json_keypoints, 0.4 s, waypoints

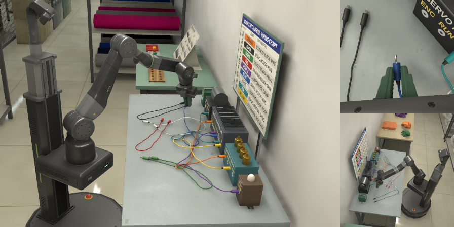R 379 553 80, 2 30 -96, 100 -7 0, 12. Base. Camera 1137 -1179 921, -40 81 -43, 88 47 5
{"arm": {"points": [376.4, 518.0, 194.7, 363.3, 554.6, 80.1, 394.8, 552.2, 80.1]}, "base": [0.0, 0.0, 0.000]}

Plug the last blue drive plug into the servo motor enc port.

{"arm": {"points": [355.6, 570.6, 209.2, 371.4, 603.8, 94.5, 386.6, 590.7, 94.6]}, "base": [0.1, 0.0, 0.000]}
